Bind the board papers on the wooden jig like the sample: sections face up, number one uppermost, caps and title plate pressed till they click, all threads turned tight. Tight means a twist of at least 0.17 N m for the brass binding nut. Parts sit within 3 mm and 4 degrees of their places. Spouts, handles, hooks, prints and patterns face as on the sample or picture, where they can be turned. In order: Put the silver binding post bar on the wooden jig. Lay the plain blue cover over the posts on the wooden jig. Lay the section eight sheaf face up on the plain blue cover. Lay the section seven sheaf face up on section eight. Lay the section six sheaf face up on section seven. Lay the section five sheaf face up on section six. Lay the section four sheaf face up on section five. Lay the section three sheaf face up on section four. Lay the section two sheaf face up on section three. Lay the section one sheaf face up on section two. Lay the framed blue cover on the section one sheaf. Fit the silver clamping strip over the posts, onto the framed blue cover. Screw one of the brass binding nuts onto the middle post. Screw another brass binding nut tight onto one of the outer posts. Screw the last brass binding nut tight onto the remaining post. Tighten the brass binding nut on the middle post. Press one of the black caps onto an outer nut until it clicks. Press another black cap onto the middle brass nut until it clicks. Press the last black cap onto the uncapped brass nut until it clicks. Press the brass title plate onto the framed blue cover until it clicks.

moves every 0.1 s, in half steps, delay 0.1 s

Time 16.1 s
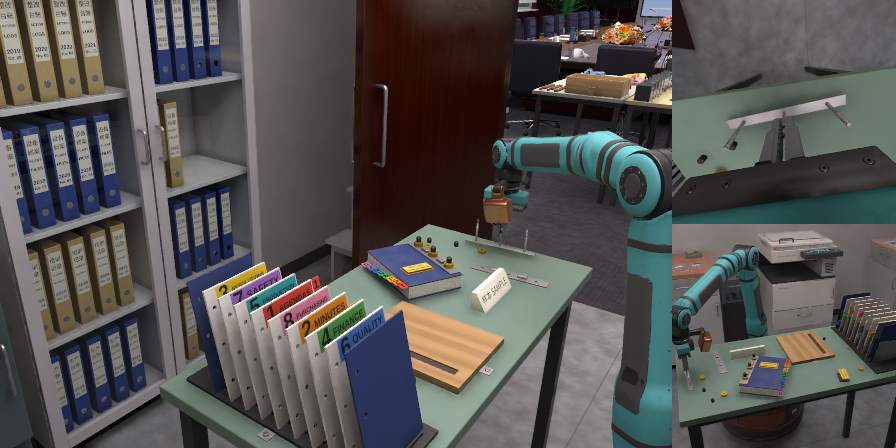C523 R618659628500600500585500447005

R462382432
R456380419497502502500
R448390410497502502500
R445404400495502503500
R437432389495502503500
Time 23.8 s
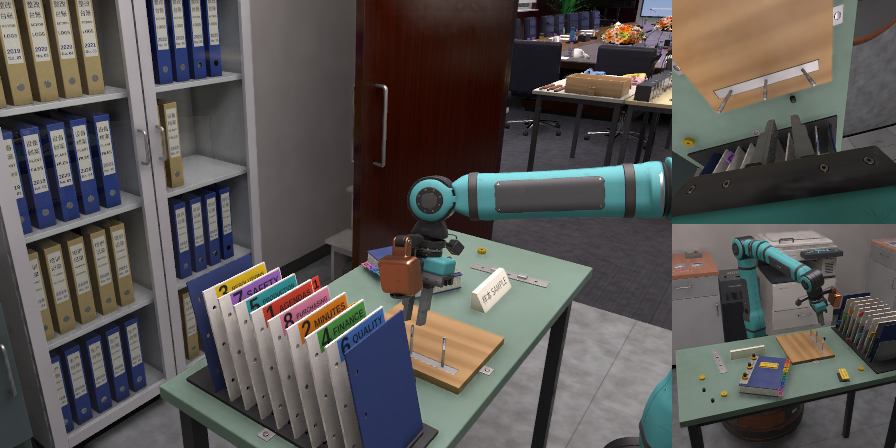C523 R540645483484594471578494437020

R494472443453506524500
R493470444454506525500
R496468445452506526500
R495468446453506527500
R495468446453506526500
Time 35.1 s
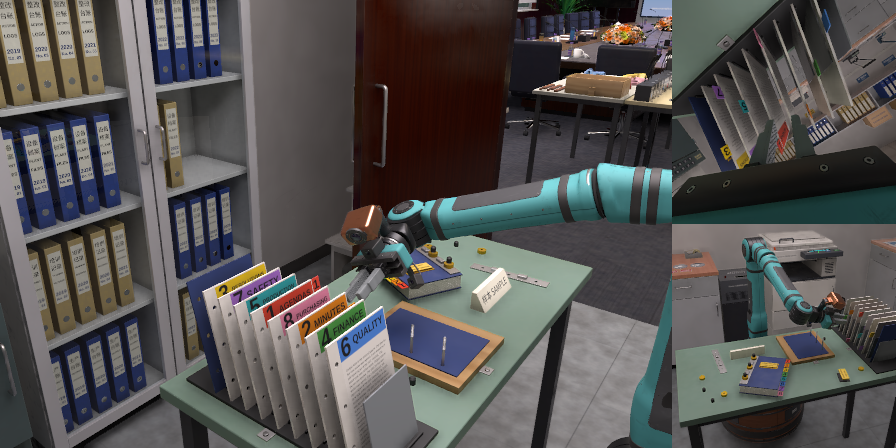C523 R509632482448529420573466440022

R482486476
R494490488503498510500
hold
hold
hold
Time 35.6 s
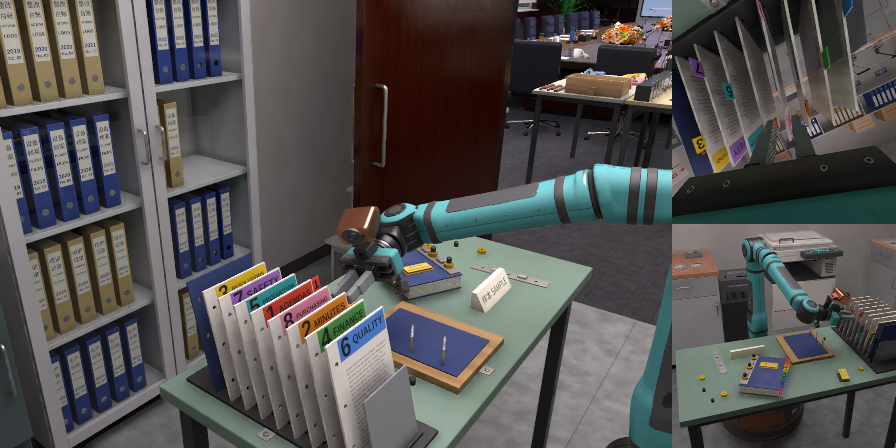C523 R506630477447525419577476442022

R492502484
R482506469
R470512450
R467514443
R467514445
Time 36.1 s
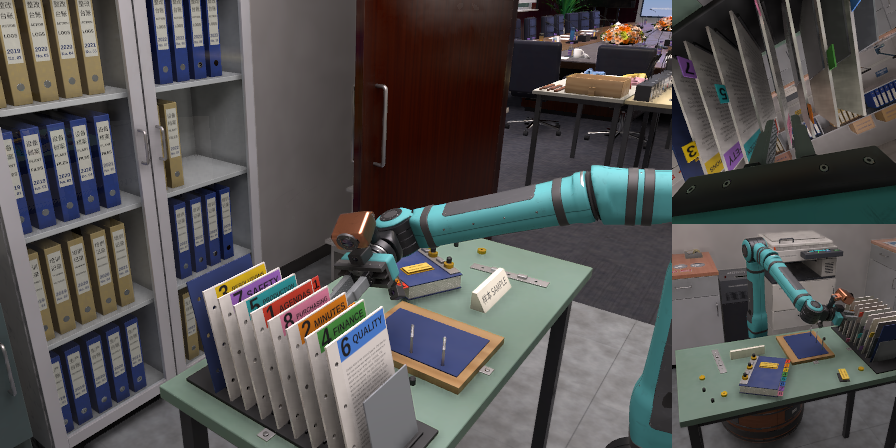C523 R502632471447525419577476442022

R472512454
R482506469
hold
R499498494
R502498499500500500478
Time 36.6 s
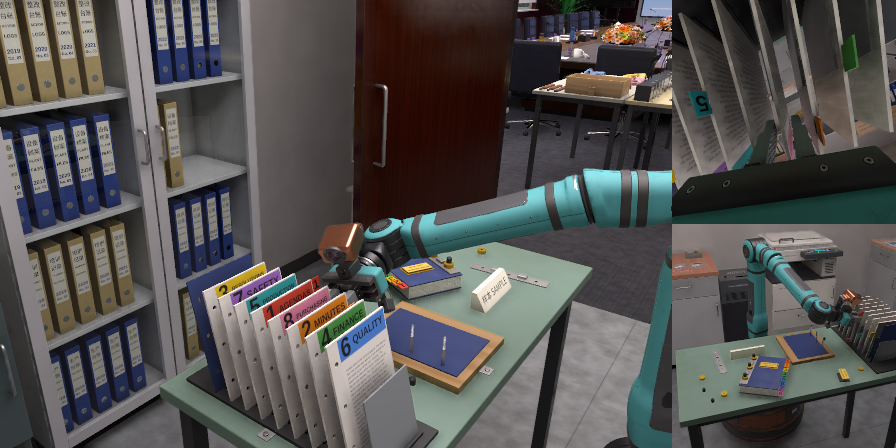C523 R498633465447525419577476442022

hold
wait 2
R504494503
R510478515
R518458536
R535440565
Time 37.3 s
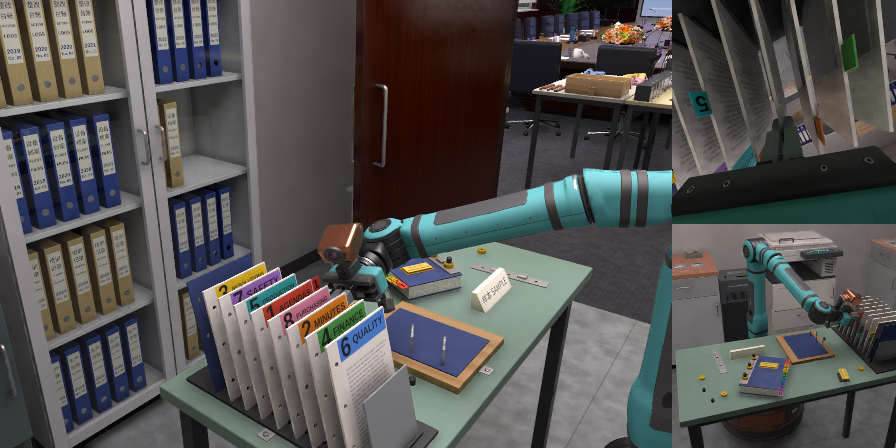C523 R498632466447526419577475442004

R551432588
R564426604
R568424611
R571424614
R570426615
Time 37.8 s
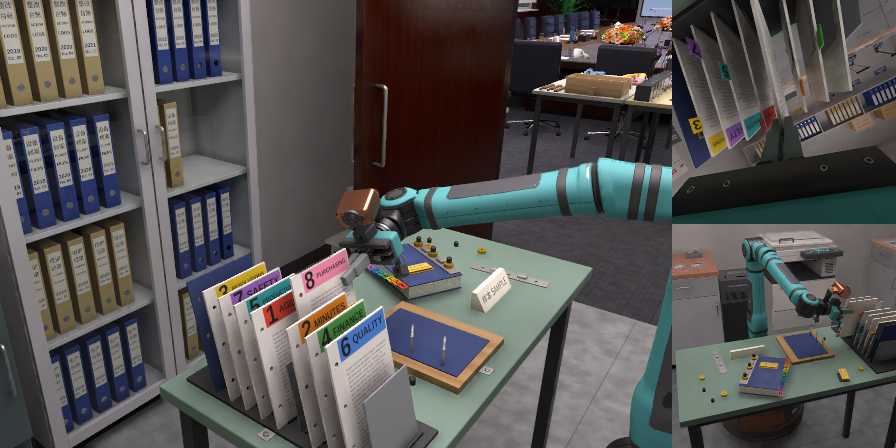C523 R508619484447526419577475441004

R573430616497500499500
R571436612495500496500
R564464591489502483500
R556496566483502471500
R546526542477504460500
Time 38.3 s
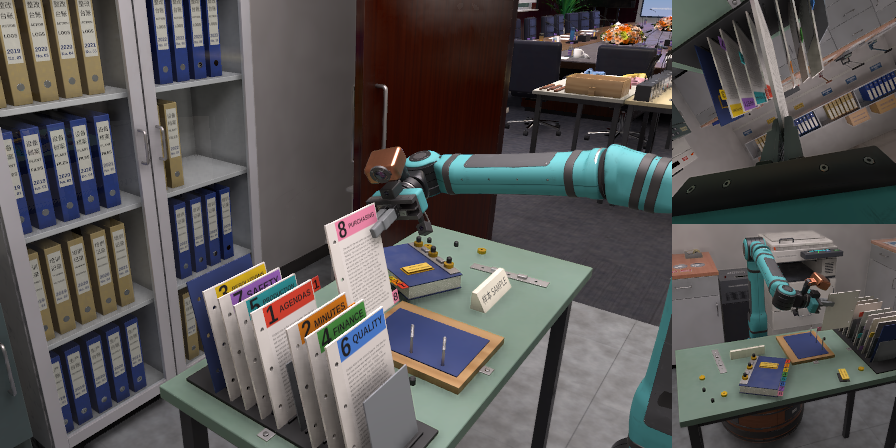C523 R522608506448526419576470442004

R540540529475504457500
R536544522476506454500
R535544520476506454500
R536544519475506454500
R534544520475506455500
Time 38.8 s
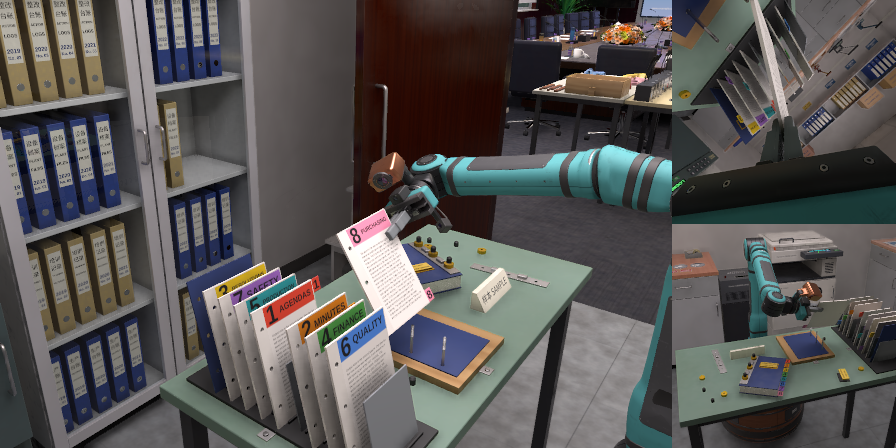C523 R529616512453527416560440447004

R534546520476506454500
R534546519476506454500
R535546519475504454500
R535544518474504455500
R533544519476506454500
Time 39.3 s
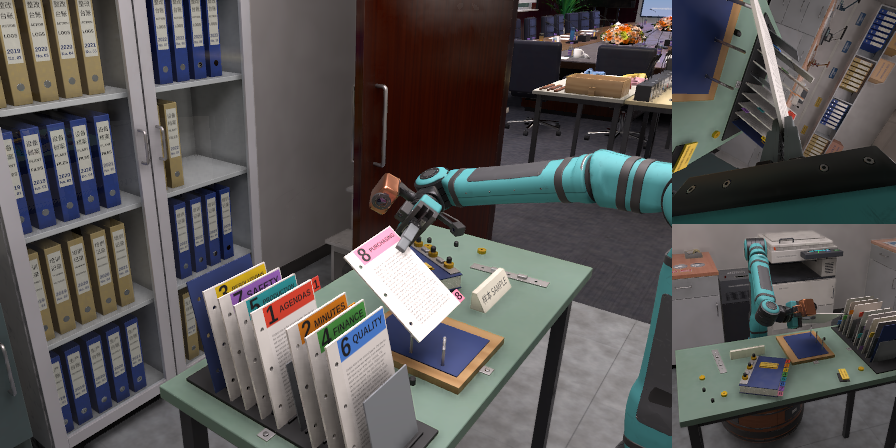C523 R536625516458527413535417457004

R534542519476506456500
R534542518477506455500
R534544520475504456500
R533546519475506456500
R530548518478504458500
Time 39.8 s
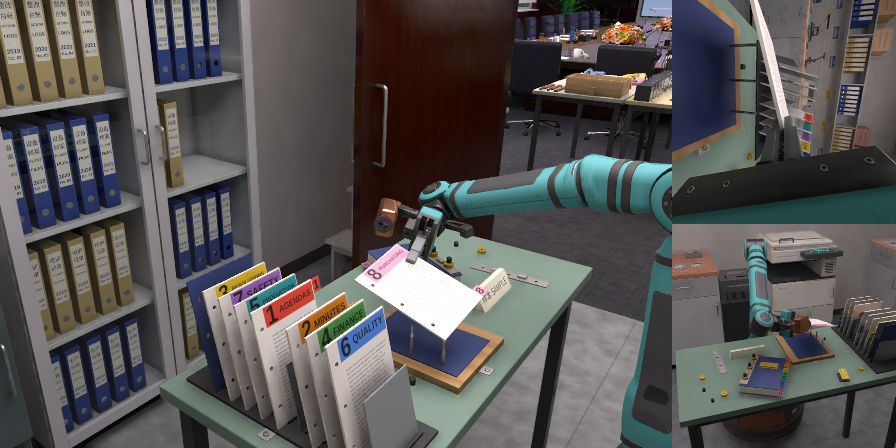C523 R542634520462524411506404472004

R526552513482504466500
R518554508488502477500
R510540502
R504522500
hold
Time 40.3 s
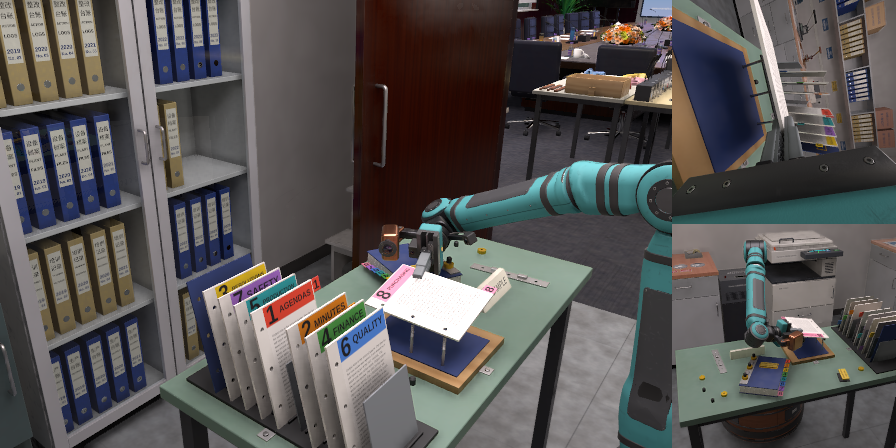C523 R546644522464522409487403482004

hold
hold
R499506496
R498516493501498498500
R498524493503498497500
R499530496506500495500
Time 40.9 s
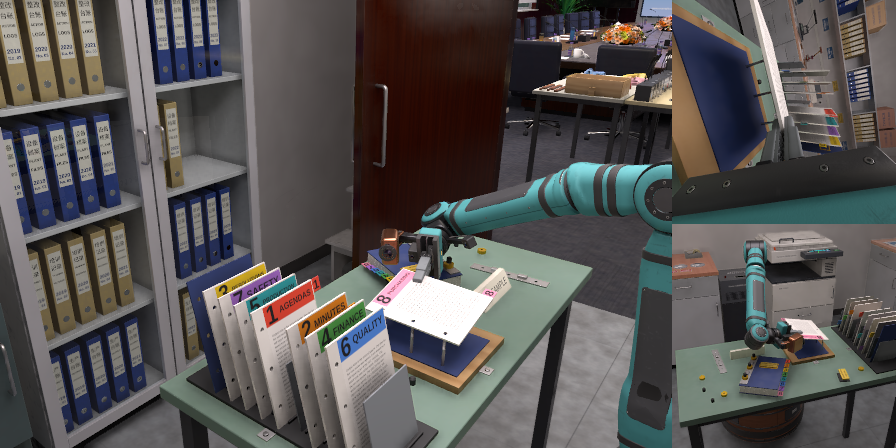C523 R546646522465522409486403482004

R499538497511500493500
R500542496512500492500
R500532496
R499518497505500496500
hold
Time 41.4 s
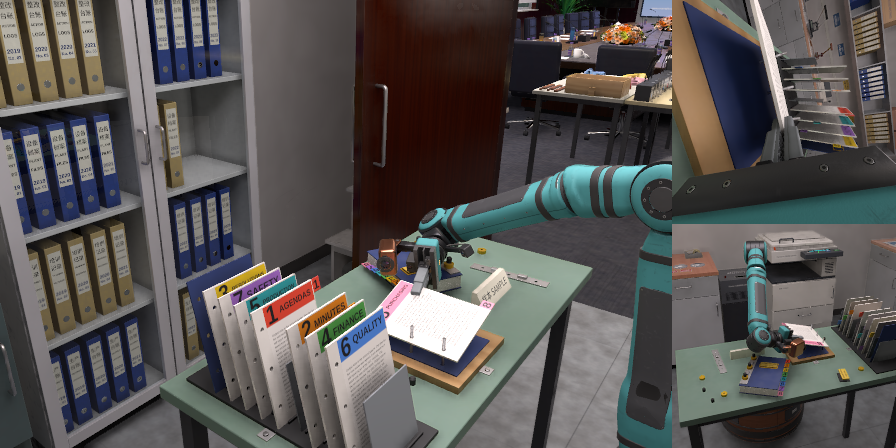C523 R545654521466529410482405476004

hold
R501498498
hold
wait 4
R502498497500500500526
hold
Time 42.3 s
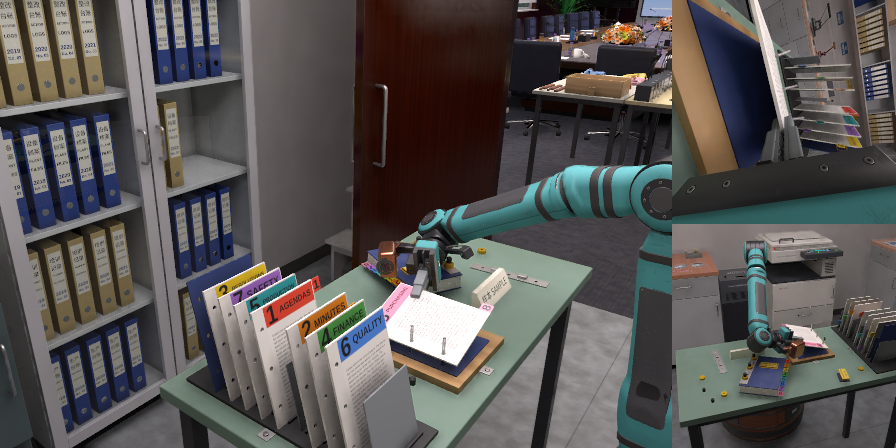C523 R545654521466530411482405475005

hold
hold
R501500498504500498524
R500508500510500493500
R500516500517500488500
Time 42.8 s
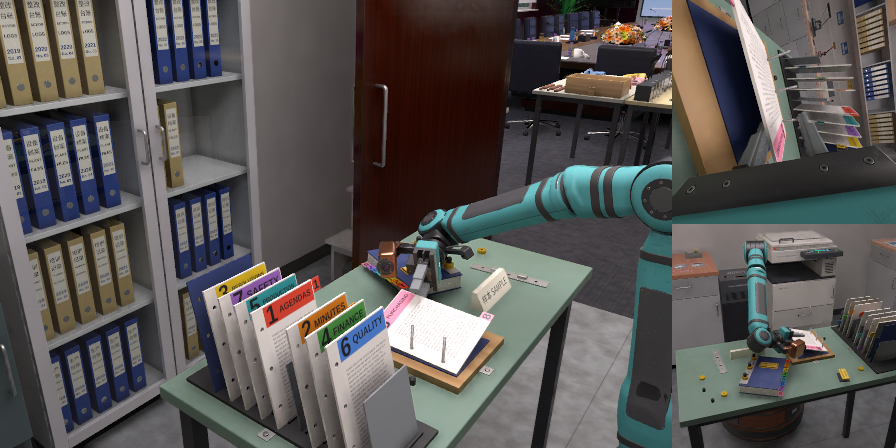C523 R545654521466531411481405474054

R503522500521500483500
R506524502523500483500
R509524508524500482500
R518518522522500485500
R533506541
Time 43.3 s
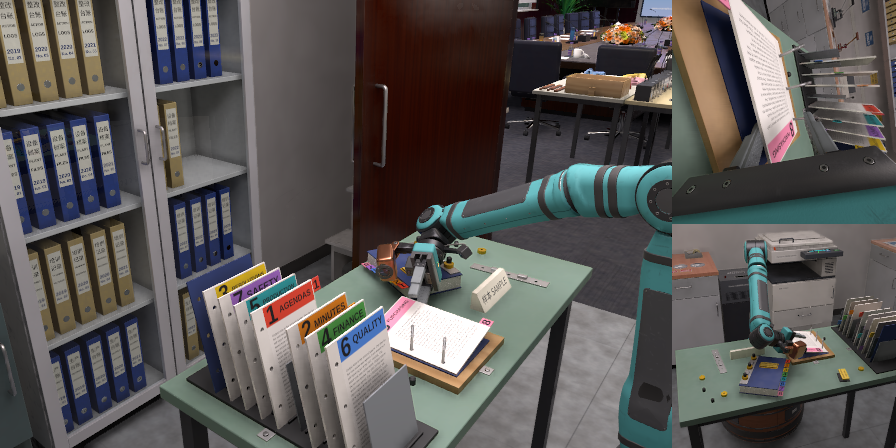C523 R546659522471546416471412462054

R528480543508498500500
R507450524507496510500
R473436498508494523500
R445440473510490533500
R426454462512488541468
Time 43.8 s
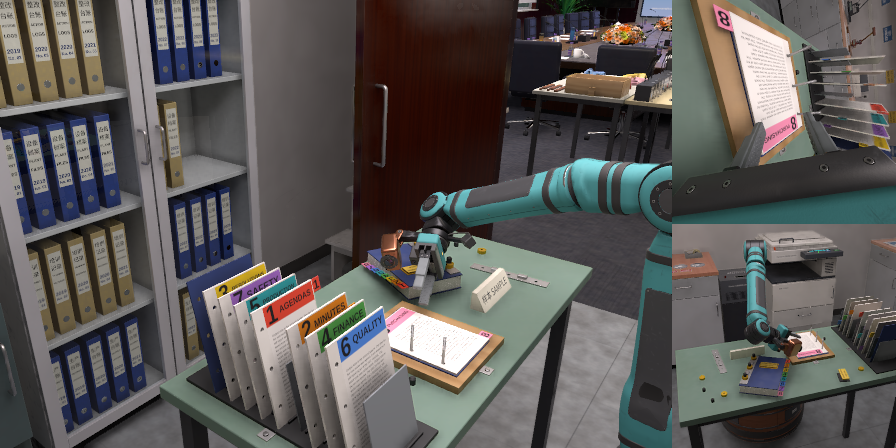C523 R547653527470551419475414455054

R417466458513488547500
R415468456513488548500
R414468456514488549500
R415468455514488549500
R414468456515488549500
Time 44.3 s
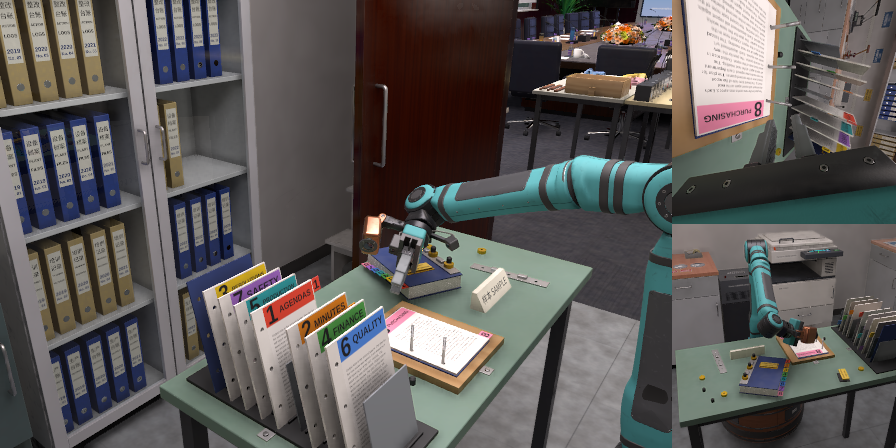C523 R531646519462548421506416446022

R415468455514488551500
R415468455513488551500
R414470455512486550500
R415470455512486549500
R416468455514488549500
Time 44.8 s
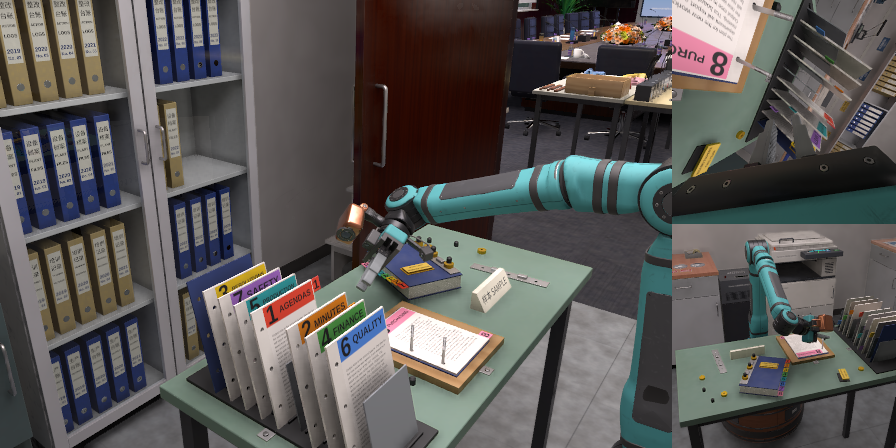C523 R513641510454541421538429441022

R417466454514488550500
R418466454514488548500
R416468456514488547500
R418468457512488548500
R421468456513488549500
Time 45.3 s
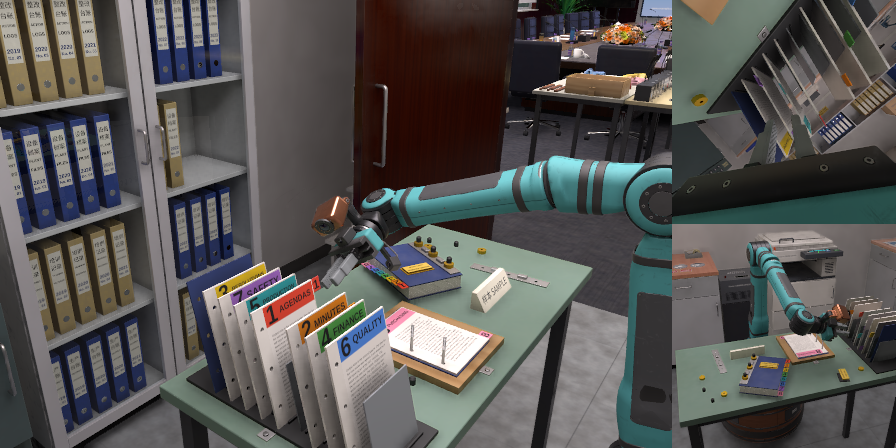C523 R496635501449533420564452440022

R429470462511488545500
R441474467509490536500
R461480478506494524500
R480488488
R493492495501500506500
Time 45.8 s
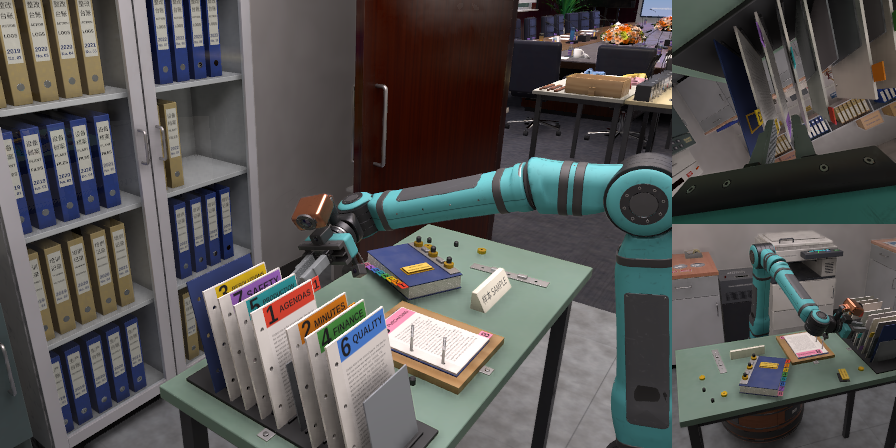C523 R484630495448526419577474442022

R501496497
hold
hold
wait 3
R505496502
hold
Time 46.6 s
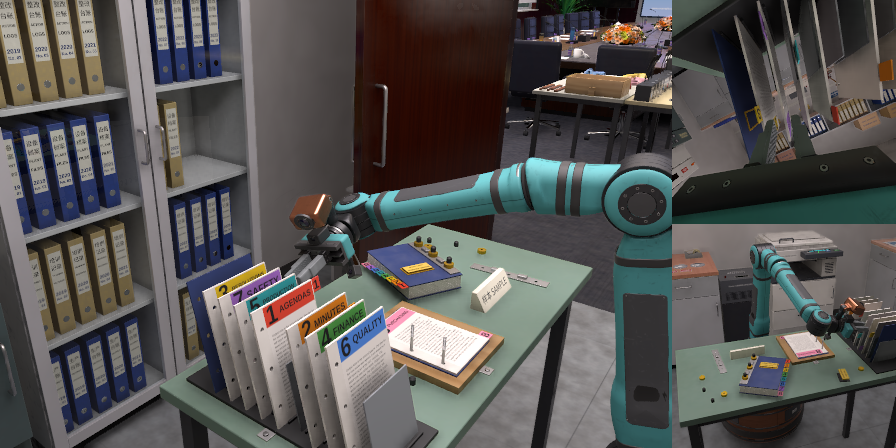C523 R483630494447525419578476442022

hold
hold
hold
R492502484
R482506469
R471512452
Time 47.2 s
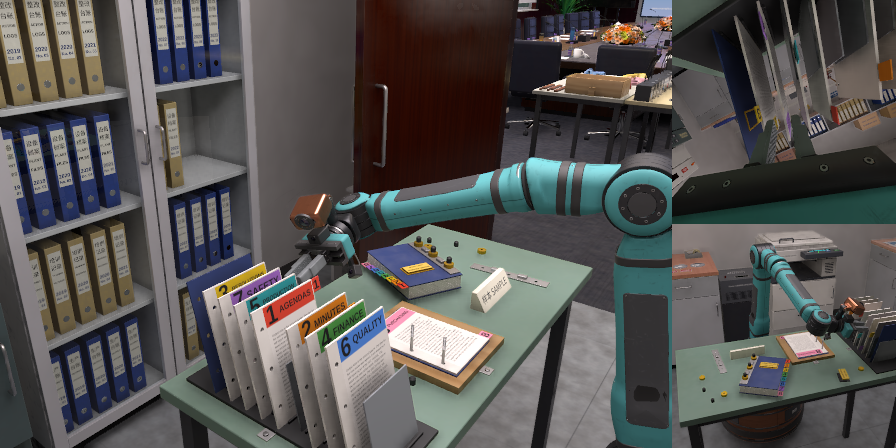C523 R482630493447525419578476442022

R465514444
R469514446
R472510454
R483506471
hold
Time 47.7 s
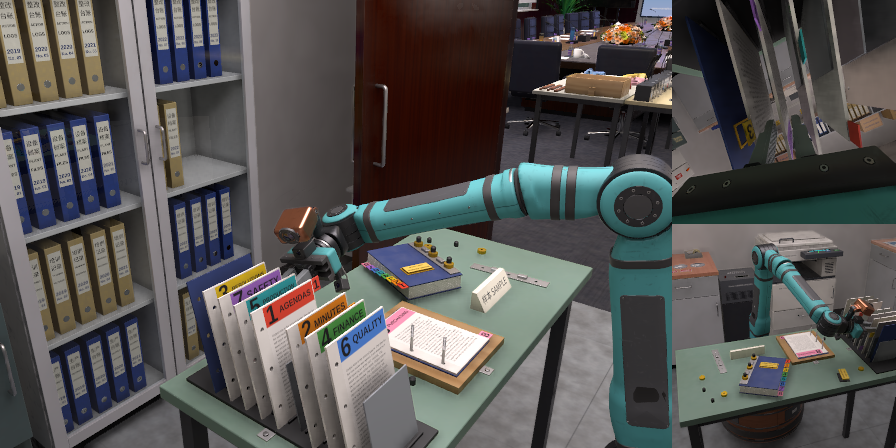C523 R476633483447525419578476442022

hold
R502498499500500500478
hold
hold
hold
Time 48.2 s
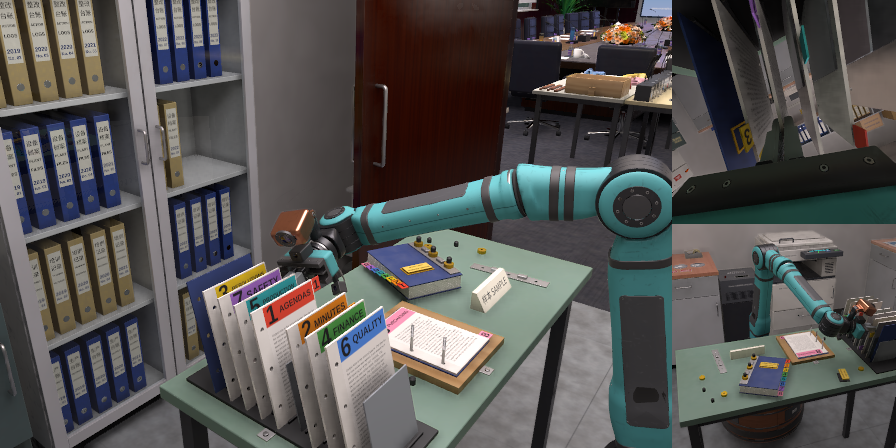C523 R475633482447525419578475442004

R504494503
R510478515
R518458536
R535438565
R551430588
R564426604
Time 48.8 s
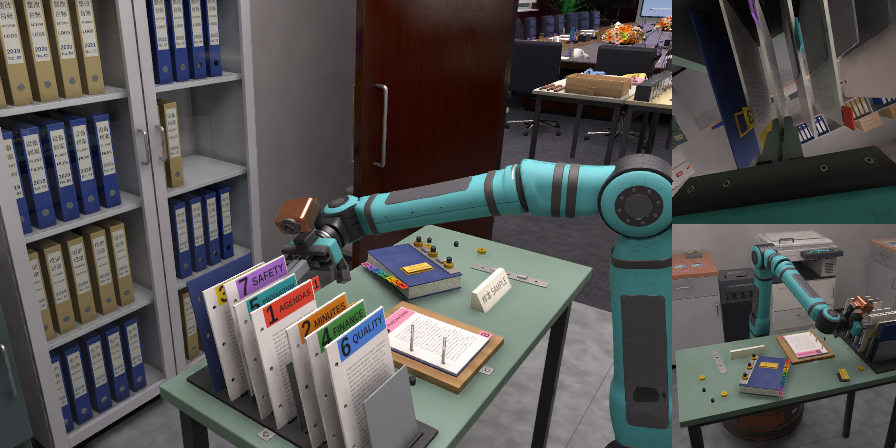C523 R479626491447525419578475442004

R569424611
R570424612
R571426614
R573428613499500498500
R575436608495500494500
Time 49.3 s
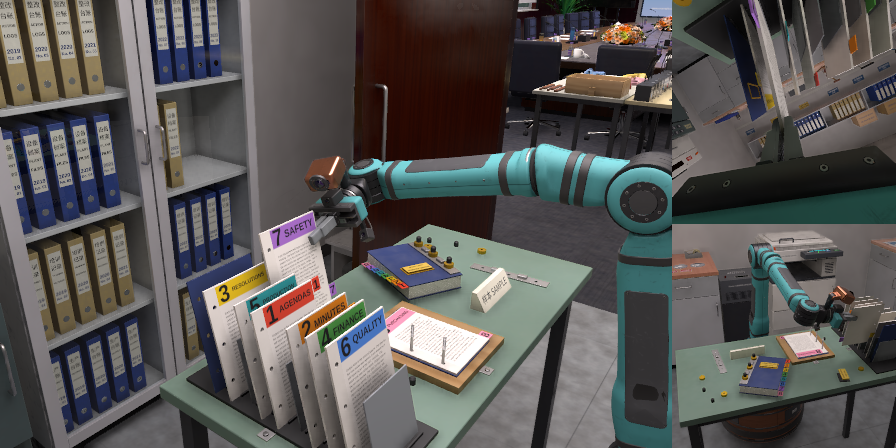C523 R492612513447526419577475442004

R577464582489502483500
R575496551483504471500
R574524521477504460500
R570538504475506456500
R567544499476504454500
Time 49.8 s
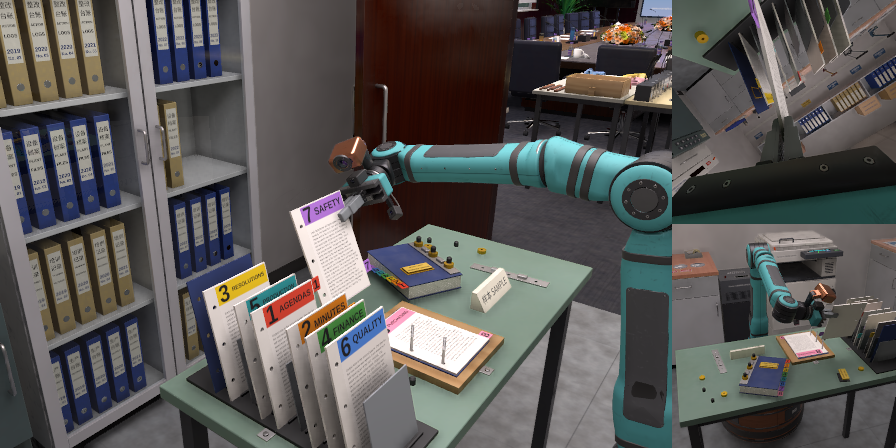C523 R507611524450526417569455444004

R567544498476506454500
R566546496475504454500
R564544496475506455500
R567544497476506454500
R565544497476506454500
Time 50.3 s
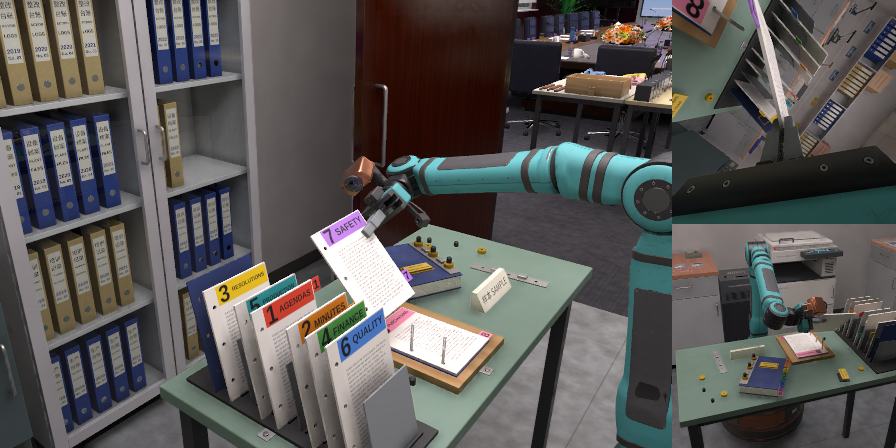C523 R519621523455527415548427452004

R565544496475504454500
R566546497475504455500
R566544496476504454500
R566544495476506456500
R564542495477506455500
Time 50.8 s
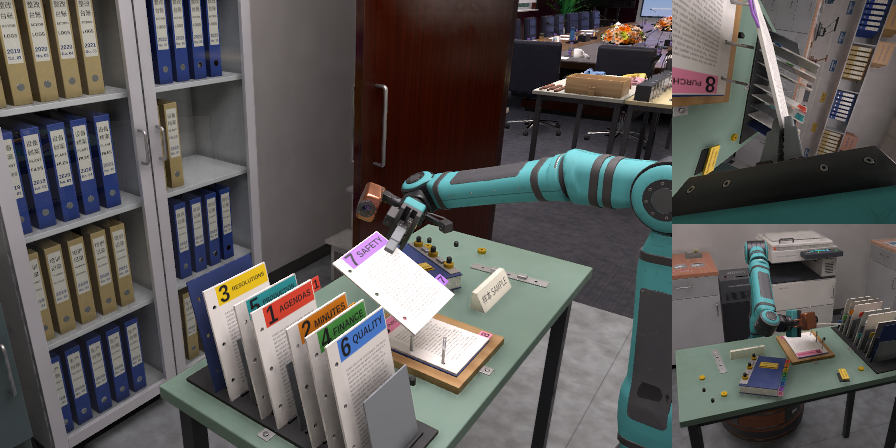C523 R532630523460525412521409465004

R564544496476506456500
R563544496475504456500
R560546497477504456500
R548552497482502466500
R531554499488502477500
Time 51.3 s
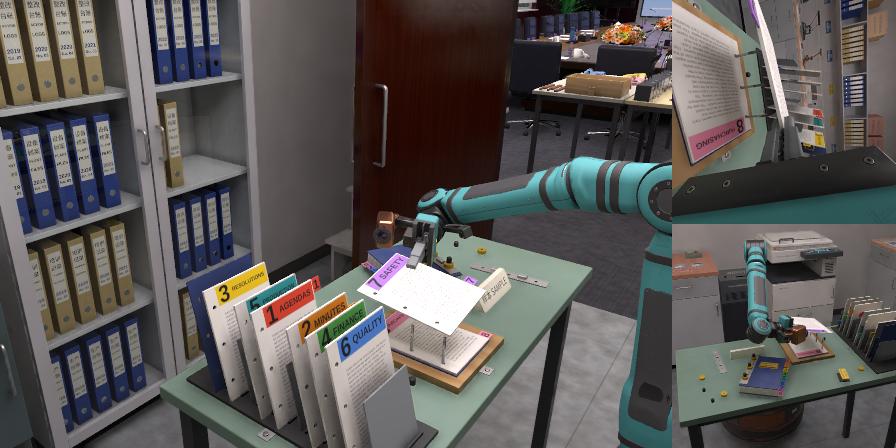C523 R544639522464522409491403480004

R517542498
hold
hold
hold
hold
hold
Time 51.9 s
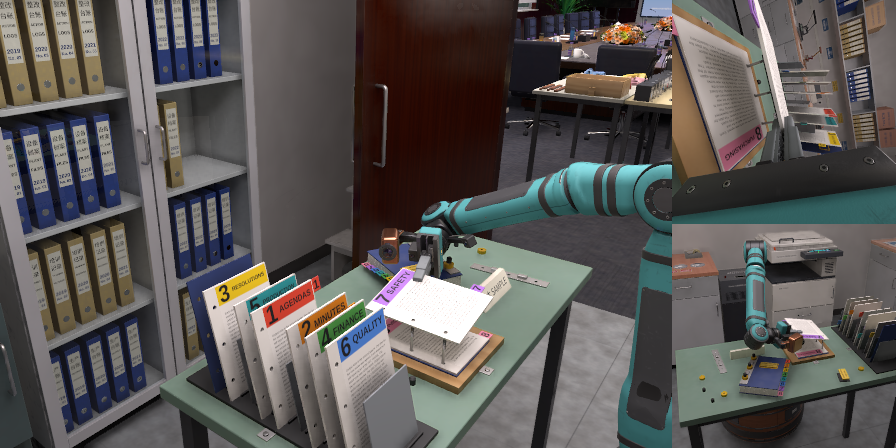C523 R546645522465522409487403482004

hold
hold
R499498498
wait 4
R502506499
R502514499502500499500
R501524498503500497500
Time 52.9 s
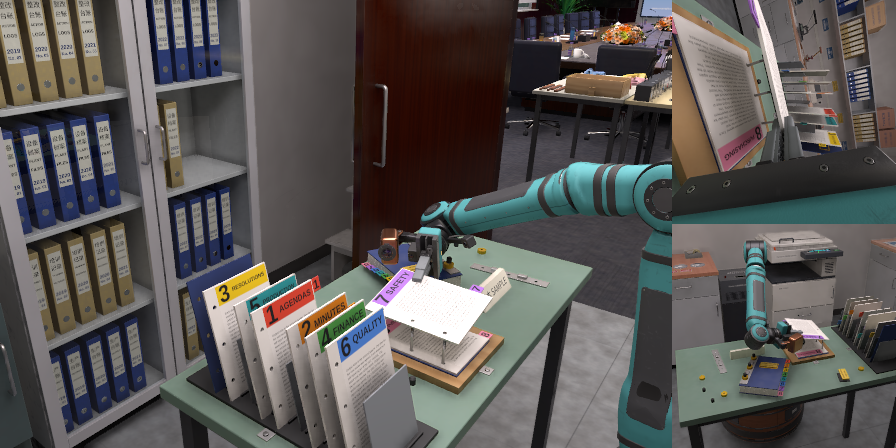C523 R546646522465522409487403482004

R501528498506500494500
R500532496509500493500
R500532496510500491500
R500524496510500494500
hold
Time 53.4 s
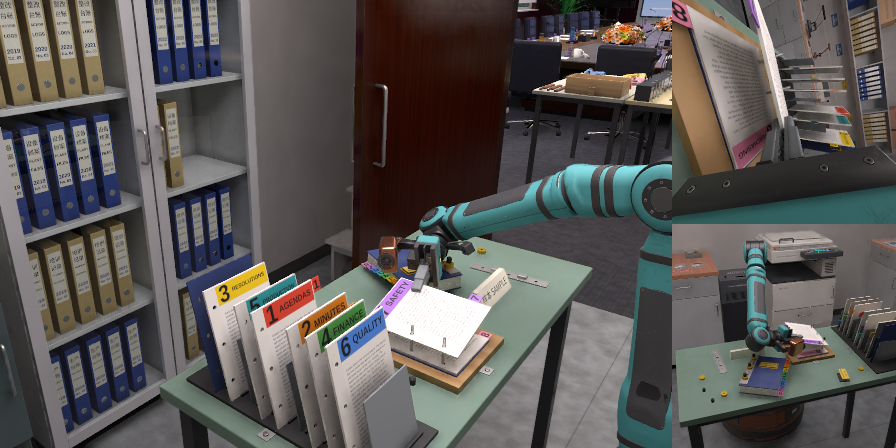C523 R545652522466529411482404476004

hold
hold
hold
R501498498500500500526
hold
hold
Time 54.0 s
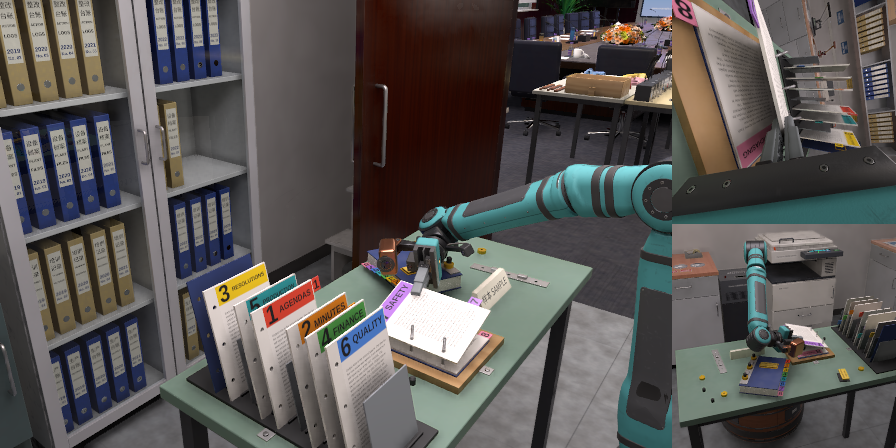C523 R545653522466530411482405475024

hold
R503504500502500497520
R503516500508500493500
R508528506516500489500
R513536515518500486500
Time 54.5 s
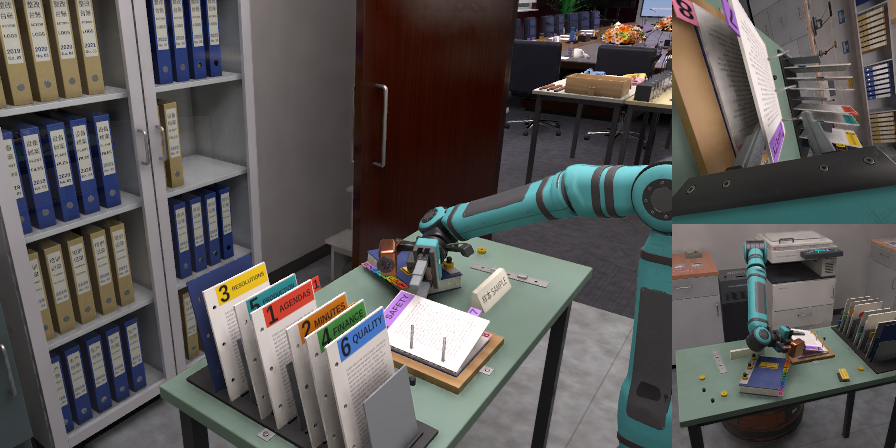C523 R545654522466533412480406473050

R523528529517500488500
R534508543
R533480535507498501500
R519450507507496513500
R498438470510494524500
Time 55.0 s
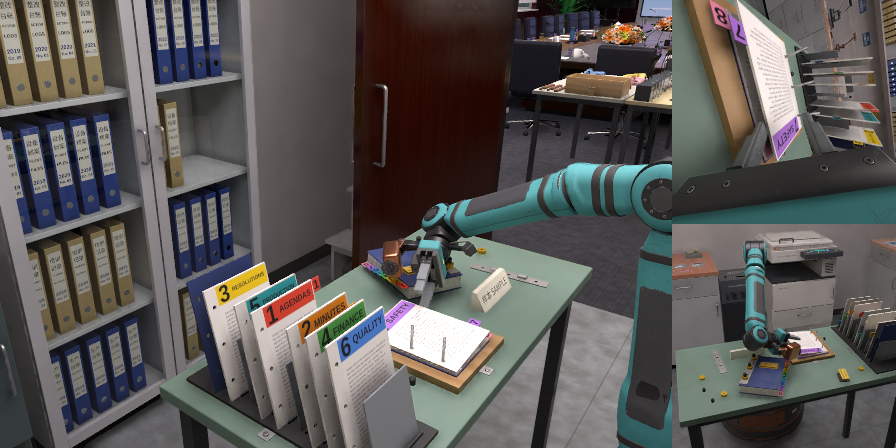C523 R550657528469542415475410465050

R483444437514492533500
R476456420515490541472
R473466414516490545500
R472470413515490546500
R473470412516490547500
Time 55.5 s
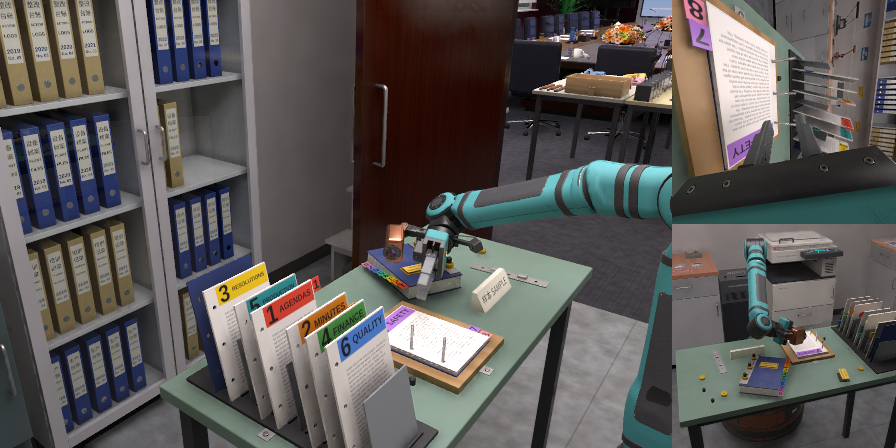C523 R547647516464542417499411455022

R471472412516490546500
R473470412517490548500
R473470412518490547500
R475470412517490546500
R475468412518490546500
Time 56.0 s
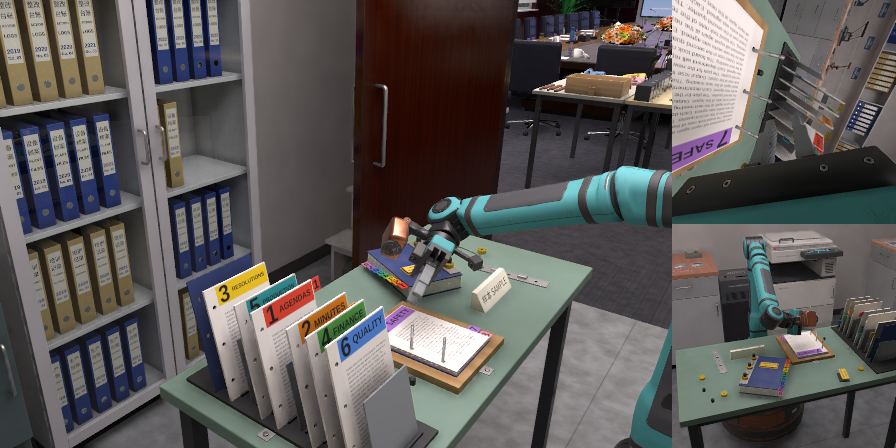C523 R541642499457539419530421447022

R473470412516490545500
R473468412517490546500
R474470411515490547500
R474468412516490548500
R475470412516490547500
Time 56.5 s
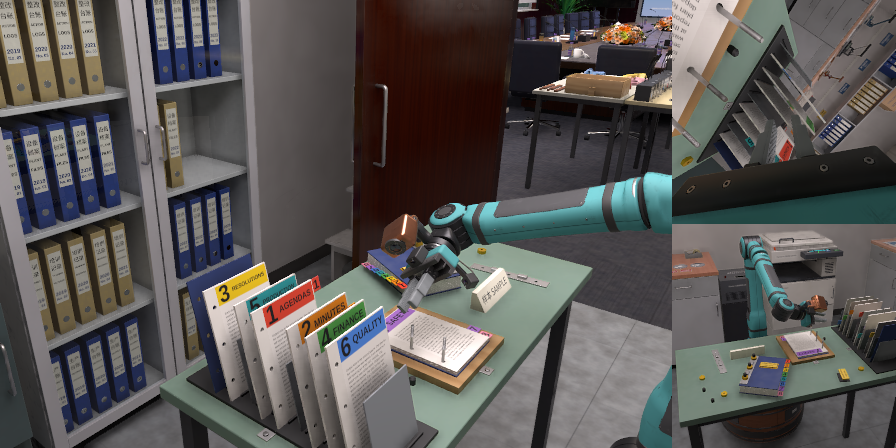C523 R535636481451534419556442442022

R475470414516490547500
R475470414516490544500
R478472423514490540500
R483476436511492533500
R490482456508494523500
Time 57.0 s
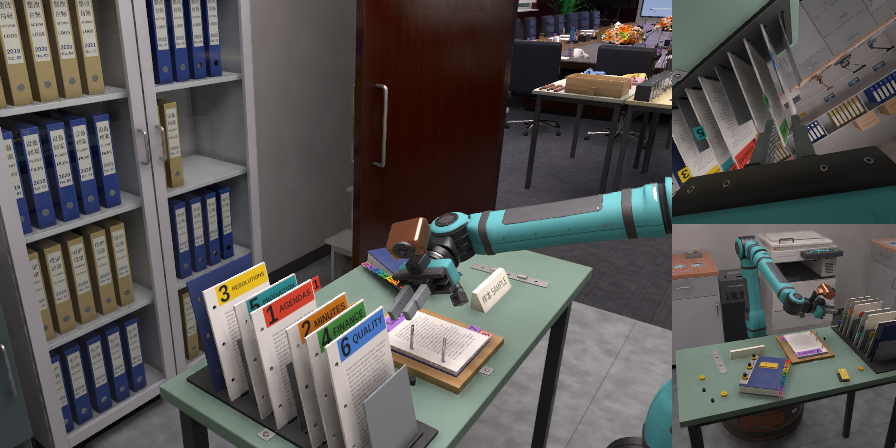C523 R530631464448527419574468441022

hold
R499494489
hold
hold
R492502484
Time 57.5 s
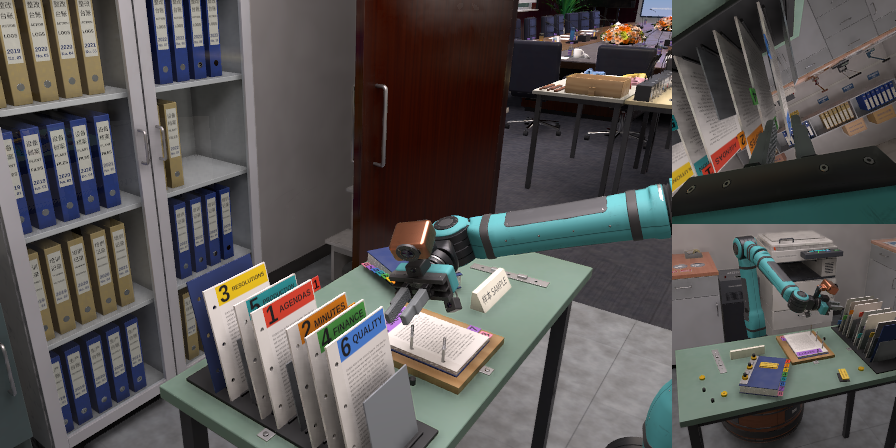C523 R529630460448525419578475442022

R481508467
R470512450
R464516442
R466514445
R472512453
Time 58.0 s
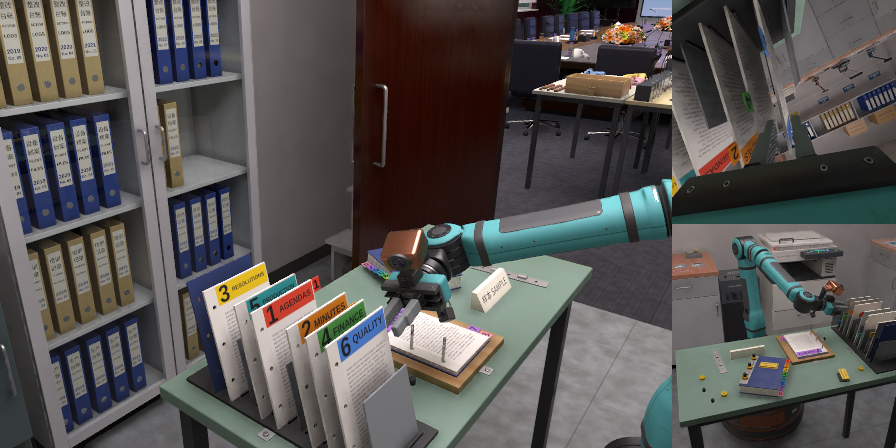C523 R523632452448525419578475442022

R482508469
hold
hold
R502498499501500502478
hold
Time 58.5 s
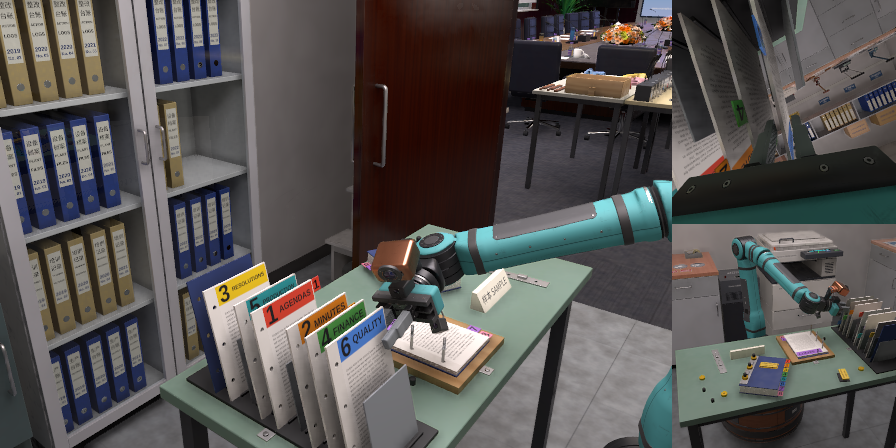C523 R521633448447525419578475442019

hold
hold
R503494501
R508478516
R517458534
R534440564
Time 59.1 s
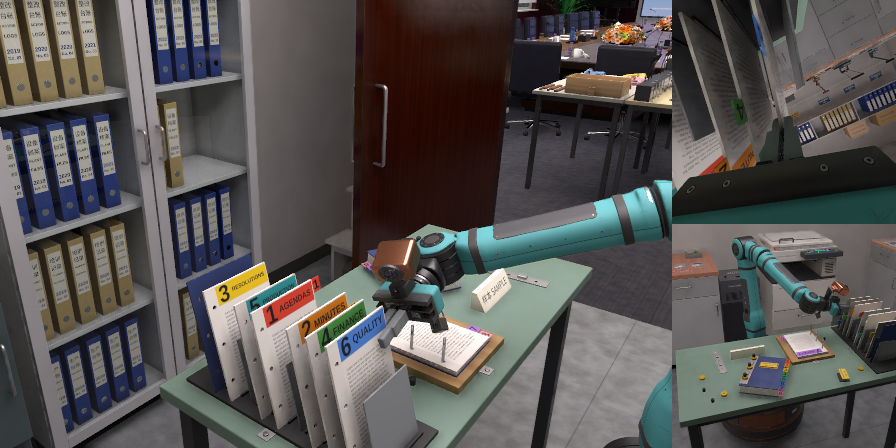C523 R521632449448525419578476442004

R550432587
R562428606
R567426612
R570426613
R571426614
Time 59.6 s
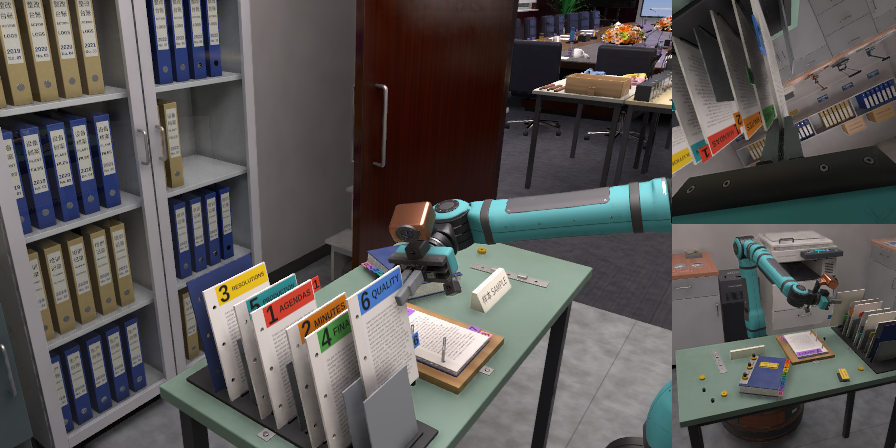C523 R531619467447525419578476442004

R569430615496500497500
R566436614495502494500
R550466600488502481500
R534496581483504471500
R517526563477504460500
